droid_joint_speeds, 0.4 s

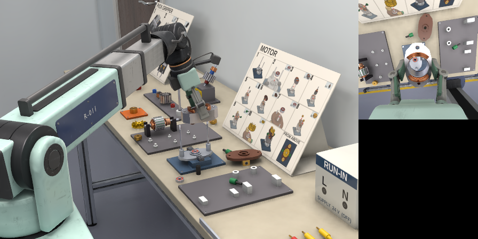R joints -42 95 97 97 -14 -83 -131, 602 432 157, 31 -3 -95, -11 -99 0, 58. Torso joints 640. Base. Camera -27 -997 729, 34 87 -36, 92 -39 -6

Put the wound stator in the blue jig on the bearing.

[-0.03, -0.02, -0.002, -0.002, 0.02, 0.05, -0.08, 0.50, 0.000, 0.000, 0.000, 0.000]
